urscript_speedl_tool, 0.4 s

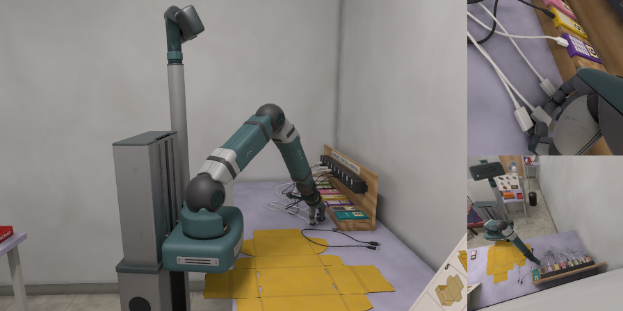R 347 584 1300, 0 100 0, 72 0 69, 5, tips 18 32 107, 18 60 108, 7 44 67. Base. Camera 580, -1 20 98, 100 3 0

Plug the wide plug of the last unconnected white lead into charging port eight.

speedl(in_tool([-0.032, 0.014, -0.001, -0.06, -0.37, -0.48]), a=5)
rq_move(255)
set_thumb([0.000, 0.000, 0.000])
set_index([0.000, 0.000, 0.000])
set_middle([0.000, 0.000, -0.006])
set_base([0.000, 0.000, 0.000])
